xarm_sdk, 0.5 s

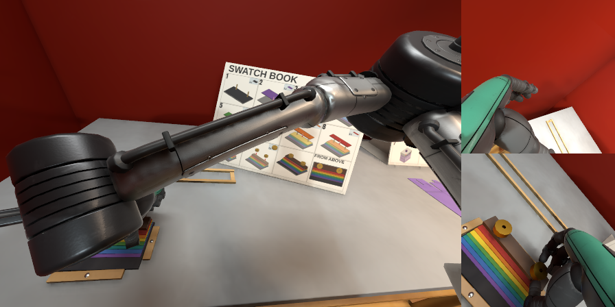R 451 46 22, 1 0 -100, 100 6 1, 16, tips 17 25 106, 17 69 108, 7 44 74, -10 41 64, -22 39 58. L 238 329 386, 80 -49 -36, -48 -87 10, 96, tips 15 12 123, 21 -106 124, 4 -106 125, -13 -107 122, -28 -104 102. Base. Head -20 14. Camera 257 -32 307, 75 -33 -57, -32 -94 13
right.set_servo_cartesian([451.1, 46.4, 22.5, 179.5, 0.2, 93.2])
right.set_gripper_position(145)
right.move_thumb(16.8, 24.8, 106.1)
right.move_index(17.4, 68.8, 107.8)
right.move_middle(6.5, 43.6, 73.8)
right.move_ring(-10.1, 41.1, 63.9)
right.move_little(-21.7, 39.3, 58.2)
left.set_servo_cartesian([238.2, 328.7, 386.1, 164.0, -67.9, -14.2])
left.set_gripper_position(850)
left.move_thumb(15.1, 12.0, 123.1)
left.move_index(21.1, -105.7, 124.2)
left.move_middle(4.0, -106.2, 125.3)
left.move_ring(-12.6, -106.9, 121.5)
left.move_little(-28.1, -104.4, 102.2)
base.move(0.0, 0.0, 0.0)
head.move(-20.1, 14.3)

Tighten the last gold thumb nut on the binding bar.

right.set_servo_cartesian([445.1, 45.9, 60.1, 179.0, 0.4, 99.4])
right.set_gripper_position(238)
right.move_thumb(15.8, 17.4, 107.2)
right.move_index(15.9, 76.5, 107.8)
right.move_middle(6.5, 43.5, 73.2)
right.move_ring(-10.1, 40.0, 65.6)
right.move_little(-20.6, 39.3, 59.7)
left.set_servo_cartesian([238.2, 328.8, 386.1, 164.0, -67.9, -14.2])
head.move(-19.9, 14.3)
